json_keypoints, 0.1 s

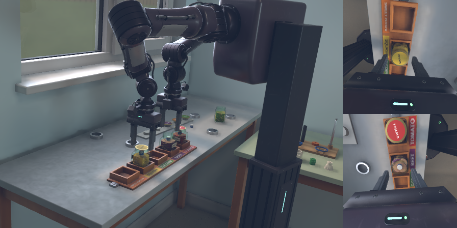R 281 146 941, 0 -1 -100, -95 -30 1, 57. L 225 327 922, 0 -1 -100, 95 30 0, 62. Base. Camera -722 1136 1421, 68 -67 -29, -68 -73 9
{"right": {"points": [281.7, 146.4, 1060.8, 318.0, 157.1, 940.6, 244.7, 133.9, 941.0]}, "left": {"points": [224.9, 327.4, 1041.5, 264.0, 338.9, 921.4, 185.4, 314.3, 921.7]}, "base": [0.0, 0.0, 0.000]}

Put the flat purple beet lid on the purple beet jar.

{"right": {"points": [281.7, 144.9, 1060.9, 324.4, 158.6, 940.8, 238.4, 131.4, 941.0]}, "left": {"points": [225.0, 327.2, 1041.4, 264.1, 338.7, 921.3, 185.5, 314.1, 921.5]}, "base": [-0.2, 0.1, 0.000]}
